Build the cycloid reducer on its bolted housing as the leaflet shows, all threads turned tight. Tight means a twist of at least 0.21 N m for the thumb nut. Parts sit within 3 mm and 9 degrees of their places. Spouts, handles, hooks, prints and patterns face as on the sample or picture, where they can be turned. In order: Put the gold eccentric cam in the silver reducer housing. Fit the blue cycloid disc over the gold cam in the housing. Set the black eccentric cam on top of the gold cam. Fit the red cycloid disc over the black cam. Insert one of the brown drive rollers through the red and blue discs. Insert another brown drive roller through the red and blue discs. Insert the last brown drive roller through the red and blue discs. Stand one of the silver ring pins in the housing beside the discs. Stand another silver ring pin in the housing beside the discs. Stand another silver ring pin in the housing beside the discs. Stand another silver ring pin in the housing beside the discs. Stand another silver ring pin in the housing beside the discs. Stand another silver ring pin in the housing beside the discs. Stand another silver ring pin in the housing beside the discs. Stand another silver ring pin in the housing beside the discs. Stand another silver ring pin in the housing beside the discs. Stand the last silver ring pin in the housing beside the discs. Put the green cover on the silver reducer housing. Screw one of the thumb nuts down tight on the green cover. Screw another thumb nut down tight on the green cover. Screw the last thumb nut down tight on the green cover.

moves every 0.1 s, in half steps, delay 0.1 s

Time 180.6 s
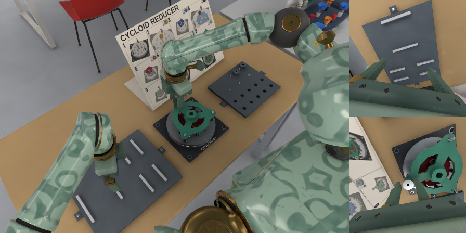C556 R500667375500600500557500418035e568590371 L456662312500600500482500598110e437610242

R502498500
hold
hold
hold
R500500498500466500500
R500500498500428500500
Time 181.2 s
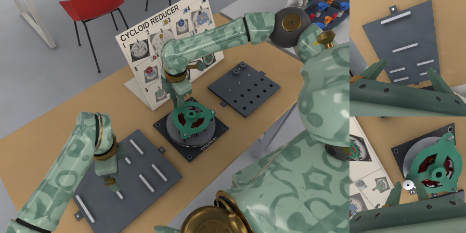C556 R500667375500600500559499419035e568589371 L456662312500600500482500598110e437610242

R500500500500408500500
R502500500500398500500
R502498500500392500500e507520513
R500498500500390500500
R500500498500392500500
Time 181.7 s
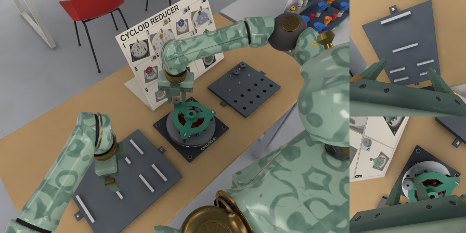C556 R500667376500600500600500500035e570596375 L456662312500600500482500598110e437610242

R500500498500392500500
R500500498500392500500
R502500500500392498500
R502500500500392498500
R500498500500392500500
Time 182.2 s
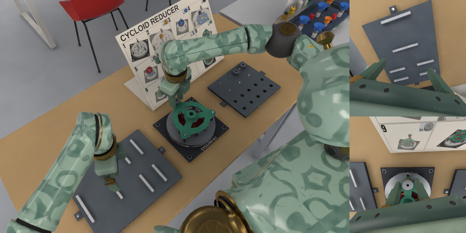C556 R500667375500600500550500586035e572604378 L456662312500600500482500598110e437610242

R500498498500390500500
R502500498500390500500
R500500498500392500500
R500500500500392500500
R500500500500392498500
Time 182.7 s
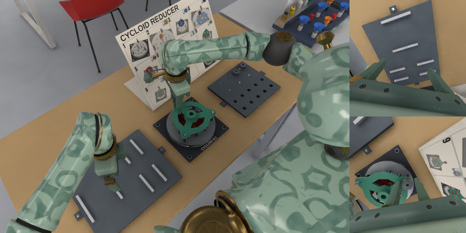C556 R500667375500600500450500587035e572612379 L456662312500600500482500598110e437610242

R502500498500392498500
R500498498500390500500
R500498500500390500500
R502500500500392500500
R502500498500392500500
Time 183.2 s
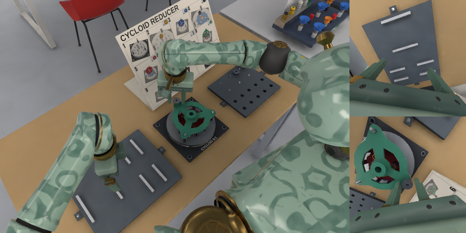C556 R500667376501600500400501500035e572620378 L456662312500600500482500598110e437610242

R500500498500392500500
R500500498500392500500
R500498498500390500500
R500498500500392500486
R502500500500404500500
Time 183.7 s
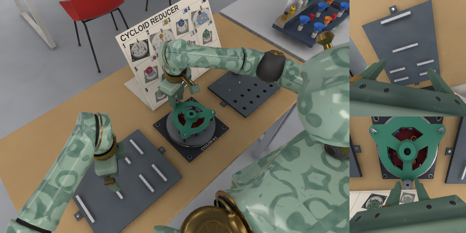C556 R500667375500600500450500413035e571626376 L456662312500600500482500598110e437610242

R502500500500426500500
R502500498500484500500
R500500498500546500500
R500500498500586500493
R502500500500604500500
